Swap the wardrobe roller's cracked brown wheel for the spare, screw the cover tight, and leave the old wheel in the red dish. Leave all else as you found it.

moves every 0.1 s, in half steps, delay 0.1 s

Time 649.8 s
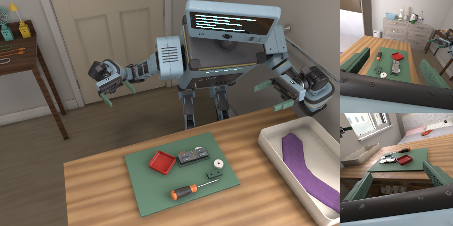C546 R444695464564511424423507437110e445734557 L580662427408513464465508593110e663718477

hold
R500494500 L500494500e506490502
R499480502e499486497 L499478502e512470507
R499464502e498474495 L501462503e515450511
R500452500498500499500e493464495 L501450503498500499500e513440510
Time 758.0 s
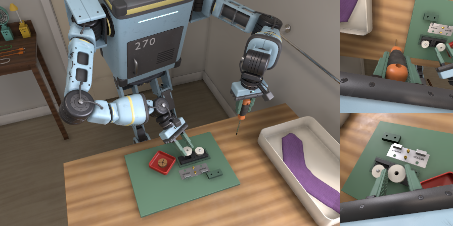C546 R513720410556570455437500422037e419650404 L564675424500600500403500475031e592631495

R496516500
hold
R500502500
hold
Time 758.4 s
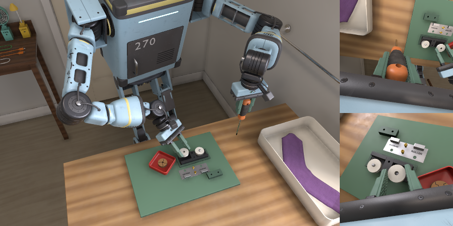C546 R511723410556570455438500422037e418652405 L564675424500600501403500475031e592632495

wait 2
R501502498
R501506498
R501510498
R501512498
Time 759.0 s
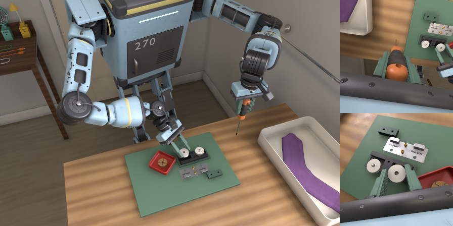C546 R512724410556570455438500422037e418653405 L564675424500600500403500475031e592631495

R500512500
R500516500
R500518500
R500512500
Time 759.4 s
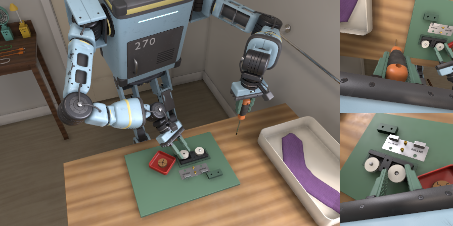C546 R512727410556570455438500422037e418654406 L564675424500600501403500475031e592632495

R500508500
R500508500
R501508498
hold
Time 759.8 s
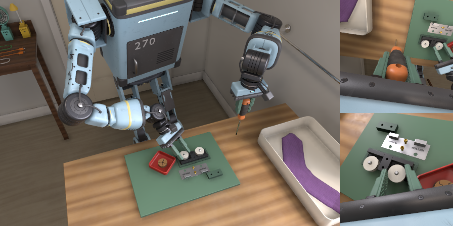C546 R512728410557569455438500421037e418655406 L564675424500600500403500475031e592631495

hold
R501508498499500502510
R501508498499500502508
hold
R503508503501500503500
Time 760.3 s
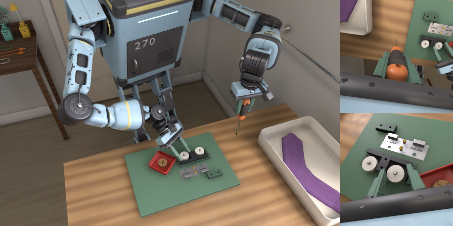C546 R511728410557569455438500421044e417655406 L563675424500600500403500475031e592632495

R503504503
R503498503
R503484503
R497466501
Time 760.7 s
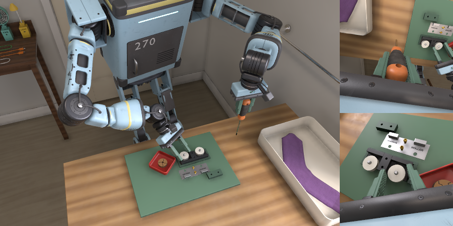C546 R512727410556570455438500421045e418655406 L564675424500600501403500475031e592632495

R493458495500490500481
R494464489500478500500
R499474476499464497500 L500500500
R505488463500452496500
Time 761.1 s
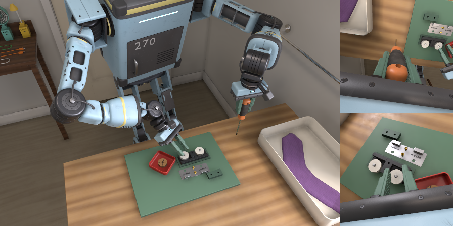C546 R511719408563569464451500413026e412646403 L564675424500600500403500475031e592631495

R508496451500442496500
R509498449502438496500
R509498449502440496500
R508498451500440496500
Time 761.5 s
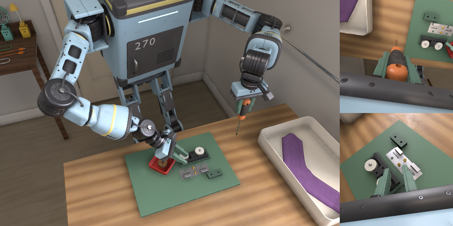C546 R512718398574567491487501401026e410636400 L564675424500600500403500475031e592631495

R506502455500442496500
R503506462502450496500
R504514476501464498500
R507524490500478500500
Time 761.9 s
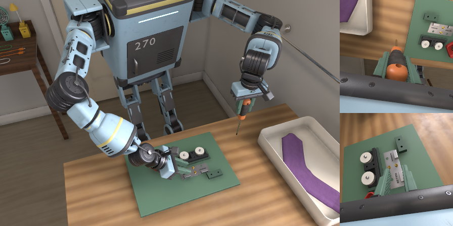C546 R513719388573565521528500404026e422630399 L564675424500600501403500475031e592631495

R510528498500490500500e517536507
R508522501e504532506
R502514501
hold
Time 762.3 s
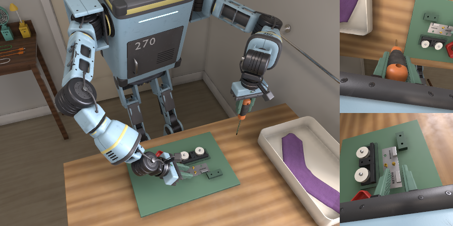C546 R515724388572565525532500405026e425636400 L564675424500600500403500475031e592631495

hold
hold
hold
R500506500
R500514500
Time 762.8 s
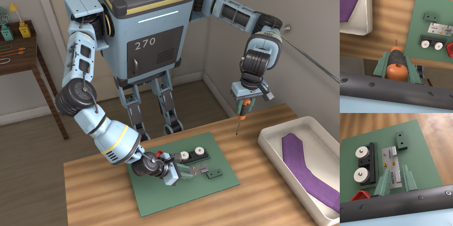C546 R515724388572565524532500405026e425636400 L564675424500600500403500475031e592631495

R502520501
R500520500
R500516500
R500510500
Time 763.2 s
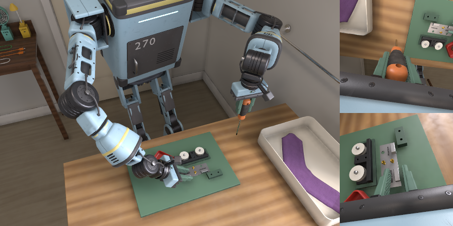C546 R515729388572565524532500405026e426640401 L564675424500600501403500475031e592631495

hold
hold
R500502500500500500474
hold
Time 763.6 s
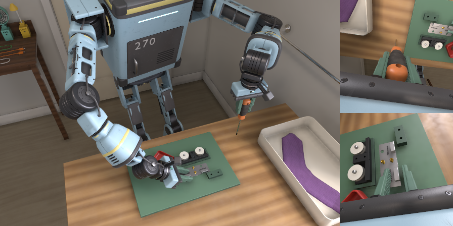C546 R515729388572565524532500405025e426640401 L564675424500600500403500475031e592631495

hold
hold
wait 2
R499498502
R499494502
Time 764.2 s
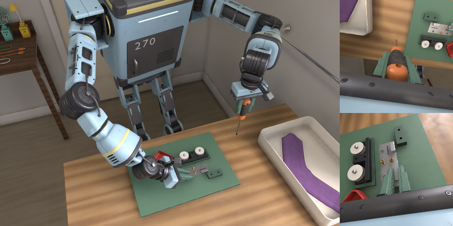C546 R515729388572565524532500405010e426640401 L564675424500600501403500475031e592631495

R500484500
R500474500
R500466504
R502462512
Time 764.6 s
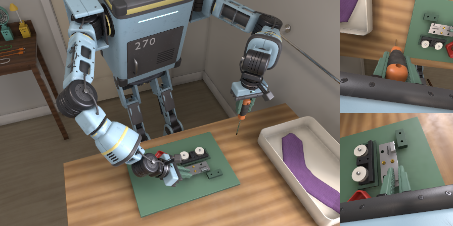C546 R515724388572565524532500405010e424636400 L564675424500600500403500475031e592631495

R502468531
R499480552
R497492562
R498500560
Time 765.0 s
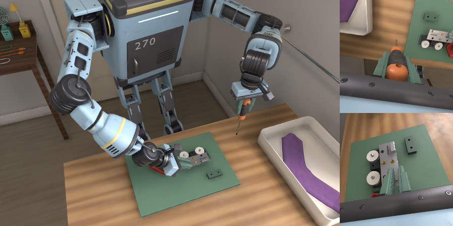C546 R515720398572565524532500405010e421631399 L564675424500600501403500475031e592631495

R501508544
R501512524
R501510509
R499508502
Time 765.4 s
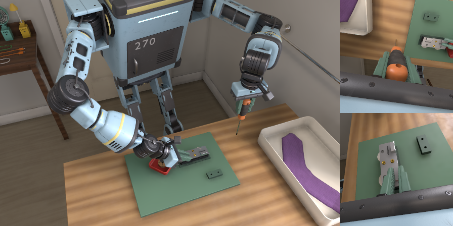C546 R515722404572565524532500405010e420633399 L564675424500600501403500475031e592631495

hold
hold
R500500500
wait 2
R497502501
hold
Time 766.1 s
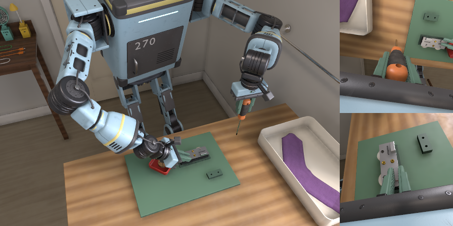C546 R515722404572565524532500405010e420633399 L564675424500600500403500475031e592631495

R497502501
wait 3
R500498500
hold
R500500500
R500502500501498498500
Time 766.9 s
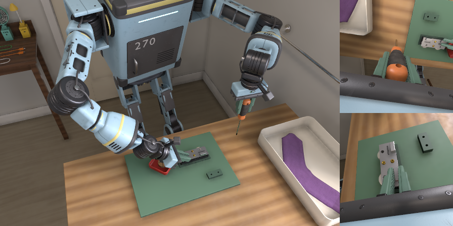C546 R514723404572565524532500405010e420633399 L564675424500600501403500475031e592631495

R500504500
R500504500500500500500
hold
hold
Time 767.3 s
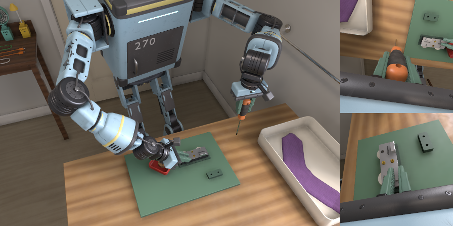C546 R514723404572565525533500406010e420634400 L564675424500600501403500475031e592631495

hold
R500500500
R501502498
R501504498
R500506500
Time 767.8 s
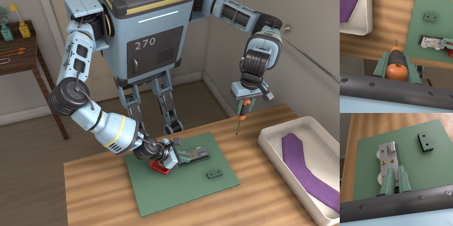C546 R515724404572565525533500406010e420635400 L564675424500600501403500475031e592631495

R500506500
R500504500
hold
hold
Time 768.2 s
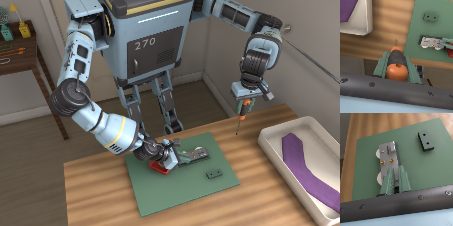C546 R515725404572565525533500406010e420636400 L564675424500600501403500475031e592631495

L482502497
L458504491
L427506482
L405508477
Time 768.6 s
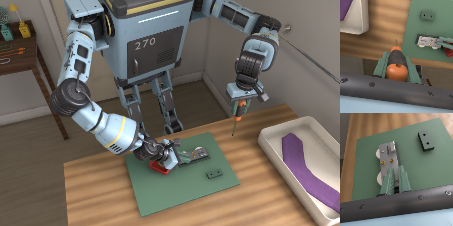C546 R515725404572565525533500406010e420636400 L555676422500600501403500475031e588632491

L391512475
L385512474
L387512475
L395514477
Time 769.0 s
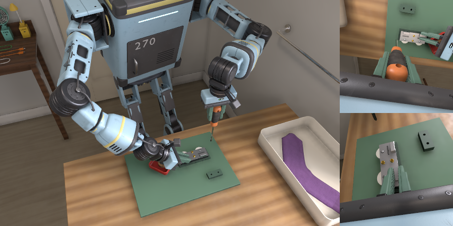C546 R514725404572565525533500406010e420636400 L534678417500600501403500476031e579634482

L421520481
L448524489
L476524496
L492518499
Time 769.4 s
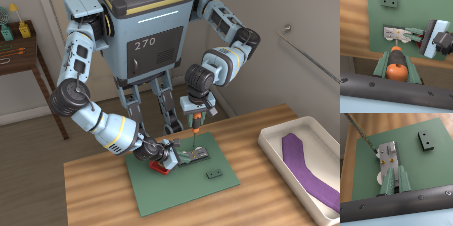C546 R514725404572565525533500406010e420636400 L518684414500600501403500475031e566636474

L500510500
hold
hold
hold
L500502500500456500500
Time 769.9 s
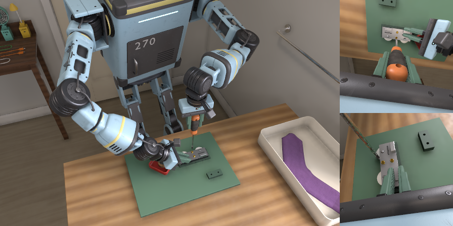C546 R514725404572565525533500406010e420636400 L518685414500600501403500475031e566637474

L500504500501410498500
L500506500501392498500
L500508500499392497500
L498508499499392497500
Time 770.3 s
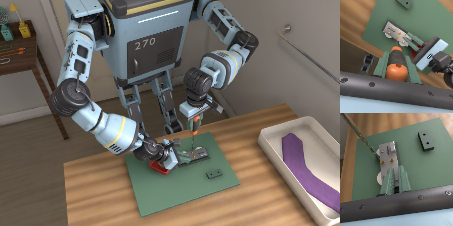C546 R514725404572565525533500406010e420636400 L518686414500600501436500423031e565640475

L498506499501396498500
L498504499501412498500
L498502499500430500500
L498502499500460500500
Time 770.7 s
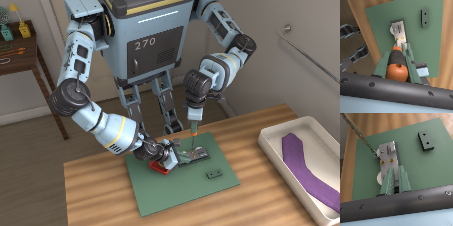C546 R514725404572565525533500406010e420636400 L518687414500600500501500400031e564643475

hold
hold
L500500500500500500500
hold
L501502498
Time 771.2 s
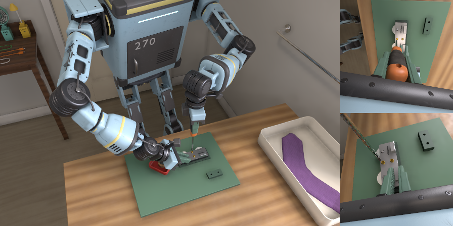C546 R514725404572565525533500406010e420636400 L518688414500600501513501401031e564643475

L500504496
L500508496
L499508497
L500508500
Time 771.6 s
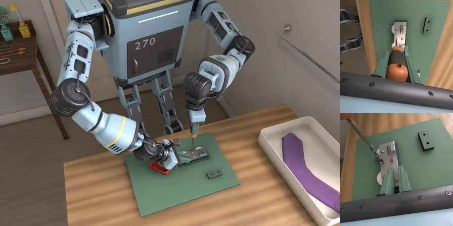C546 R514725404572565525533500406010e420636400 L518689413500600501513501401031e563644475

L500506500
L502506501
L500506500
hold
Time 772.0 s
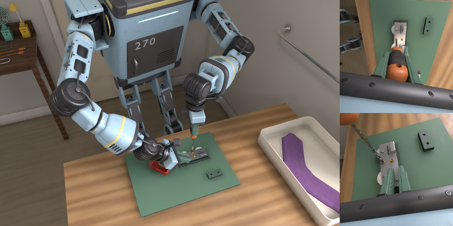C546 R514725404572565525533500406010e420636400 L518690413500600501513501401031e563644475

hold
L500506500499550502500
L499504502499600502500
L501504503498618504500
L502504501498620504500
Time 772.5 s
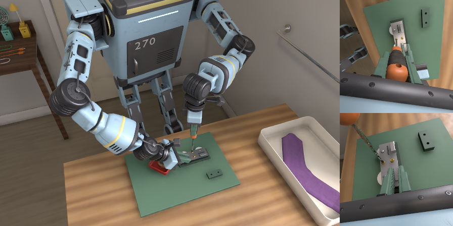C546 R514725404572565525533500406010e420636400 L518690413500600501467501406031e564642474

L502504501499622502500
L500506500499622502500
L502502501499622502500
L502502501499622502500
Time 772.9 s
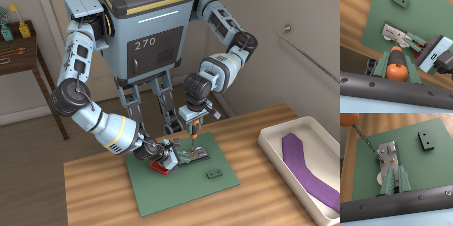C546 R514725404572565525533500406010e420636400 L518690414500600501410500456031e565639474

L503502499499620502500
L503502499499620502500
L503502499499618502500
L501502498499616502500
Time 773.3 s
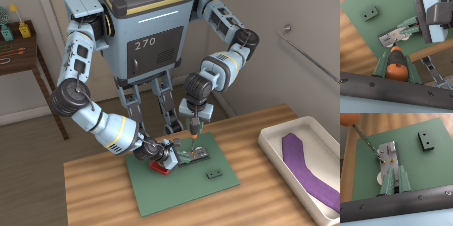C546 R514725404572565525533500406010e420636400 L519690414500600501415499553031e567635474

L502502496499614502500
L502502496499614502500
L499502497499614502500
L499502497499616502500
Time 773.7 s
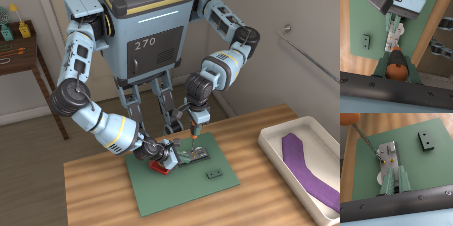C546 R514725404572565525533500406010e420636400 L519690413500600501484499599031e566633474

L499502497499616502500
L499502497499614502500
L499502497499614502500
L499502497499614502500
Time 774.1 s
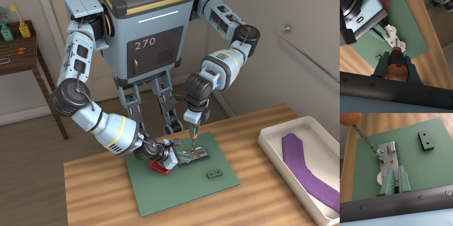C546 R514725404572565525533500406010e420636400 L519690413500600501564499577031e566631473

L499502497499616502500
L496500498499618502500
L498498499497594501500
L498494499497546501500
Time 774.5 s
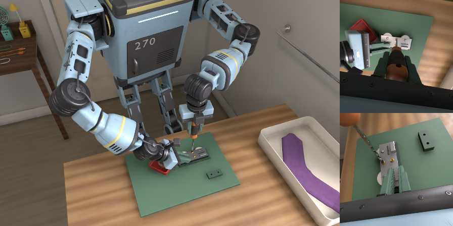C546 R515725404572565525533500406010e420636400 L519691413500600501600500503031e566630473

L501492498499486502500
L501494498500426500500
L502500501501392498500
L502500501499384497500
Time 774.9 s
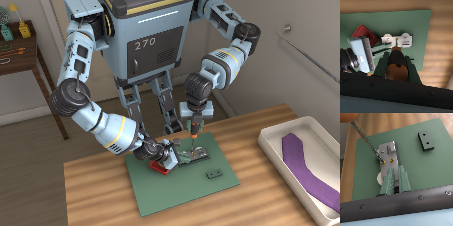C546 R514725404572565525533500406010e420636400 L519690412500600501596500527031e566630473

L502500501499386497500
L502500501501386498500
L501500503500386500500e501516503
L501500503500386500500
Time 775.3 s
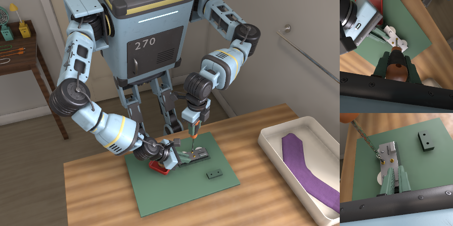C546 R514725404572565525533500406010e420636400 L519690413500600500552500585031e566631473

L501502503501386498500
L499500502501386498500
L498500504499386497500
L499500502499384497500
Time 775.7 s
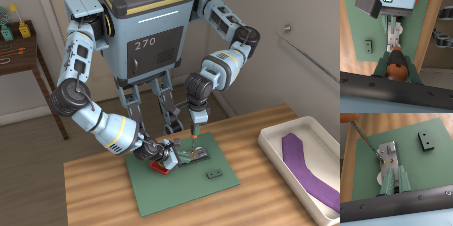C546 R514725404572565525533500406010e420636400 L519690413500600501460499592031e567634474

L499500502501386498500
L497500501501386498500
L497500501499386497500
L497500501498384499500
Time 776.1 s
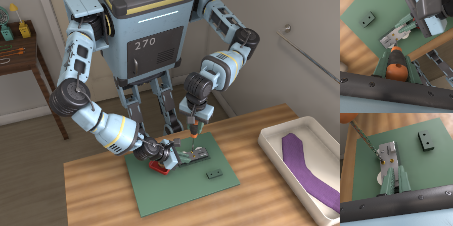C546 R515725404572565525533500406010e420636400 L519690413500600501405500530031e566636474

L497500501500382500500
L498500499501380498500
L498500499501380498500
L498500499501380498500
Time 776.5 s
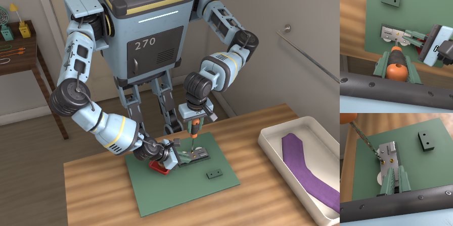C546 R515725404572565525533500406010e420636400 L518690414500600501416500445031e565639474

L499500497501380498500
L499500497501380498500e490522502
L499500497499388497500
L498504499501434498500
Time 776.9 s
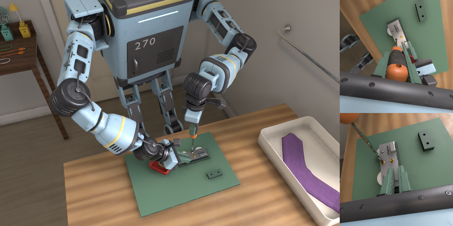C546 R514725404572565525533500406010e420636400 L518690413500600501479501402031e564642475

L497508501500488500500
L500506500
hold
L500504500499502502500
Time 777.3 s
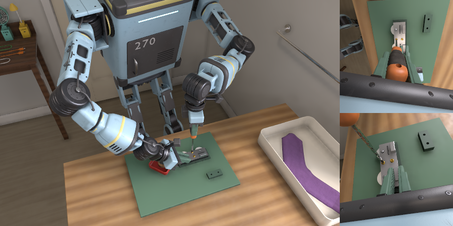C546 R514725404572565525533500406010e420636400 L518691413500600501505501400031e563644475

L500504500
L500504500499506502500
L500504500499546502500
L502504501499592502500
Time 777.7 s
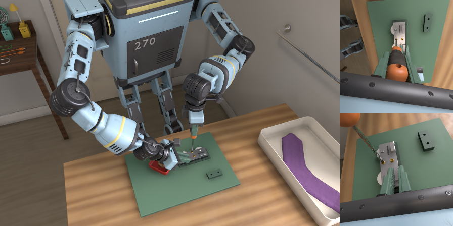C546 R514725404572565525533500406010e420636400 L518691413500600501499501400031e564643475

L501504503499614502500
L501504503499618502500
L502504501499620502500
L502504501499622502500
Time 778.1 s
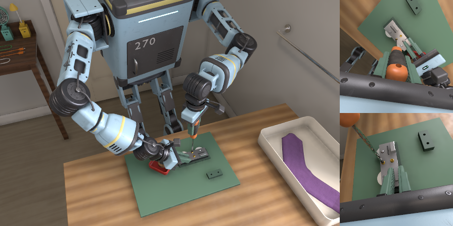C546 R514725404572565525533500406010e420636400 L518691414500600500435500424031e565641475

L502504501499620502500
L503504499499620502500
L503504499499620502500
L503504499499620502500
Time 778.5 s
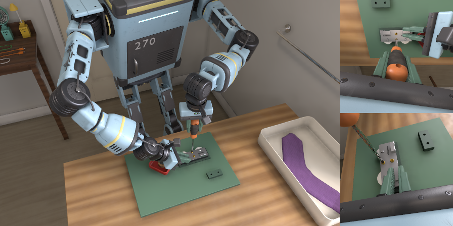C546 R514725404572565525533500406010e420636400 L519691414500600501400500503031e566637474

L503504499499620502500
L503504499499620502500
L503504497499622502500
L502504496499622502500
